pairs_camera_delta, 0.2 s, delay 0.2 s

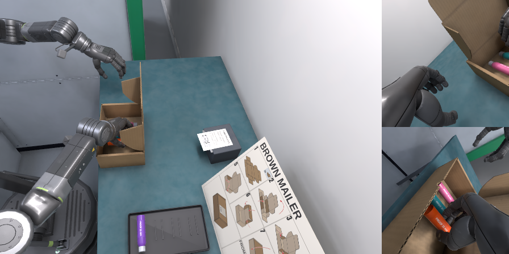R -250 50 905, 25 58 77, -15 -77 63, 18, tips 15 29 124, 21 62 126, 4 62 125, -12 57 121, -28 58 109. L -311 -207 990, 16 63 76, -98 2 19, 52, tips 15 -13 124, 21 -80 125, 3 -81 125, -12 -81 122, -27 -83 109. Base. Camera 1671, 9 -61 -79

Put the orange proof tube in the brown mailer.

R: position x=-2 y=+14 z=+17 rotation rx=+0.2 ry=+0.2 rz=+0.0 grip=-15 thumb thumb_x=+0 thumb_y=+11 thumb_z=-3 index index_x=+0 index_y=-8 index_z=-3 middle middle_x=+0 middle_y=-6 middle_z=-2 ring ring_x=-1 ring_y=-1 ring_z=+0 | L: position x=+0 y=+0 z=+0 rotation rx=+0.0 ry=+0.0 rz=+0.0 grip=+1 thumb thumb_x=+0 thumb_y=+0 thumb_z=+0 index index_x=+1 index_y=+0 index_z=+0 middle middle_x=+0 middle_y=+0 middle_z=+0 ring ring_x=+0 ring_y=-1 ring_z=+0 little little_x=+0 little_y=+0 little_z=+0 | base forward=+0 left=+0 turn_left=+0.0
